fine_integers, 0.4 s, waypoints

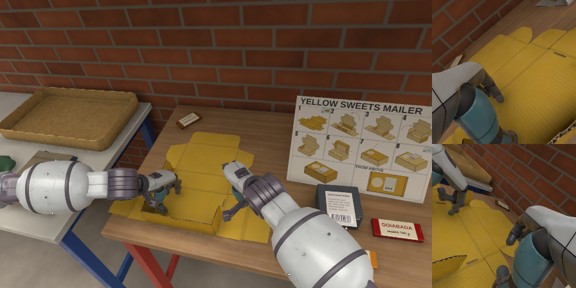R 751 -176 101, 24 15 -96, 76 58 28, 26, tips 24 26 133, 25 91 135, 9 54 93. L 719 56 23, 1 0 -100, -98 20 -1, 40, tips 22 -17 153, 21 -99 155, 9 -54 93. Base. Camera 239 -357 835, 66 28 -69, 28 -95 -12
75074,-17587,10083,13238,26527,3644,2606,2392,2590,13319,2465,9062,13503,857,5410,9274,71948,5608,2298,-19857,24265,-125,3954,2169,-1672,15292,2114,-9898,15492,861,-5434,9268,0,0,0

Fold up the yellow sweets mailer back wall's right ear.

83463,-20092,7039,10474,28507,3105,2609,2432,2594,13264,2462,9066,13498,863,5444,9295,71792,5653,694,-19900,24280,24,4815,2403,-1131,15342,2125,-10470,15536,861,-5449,9314,13,2,2
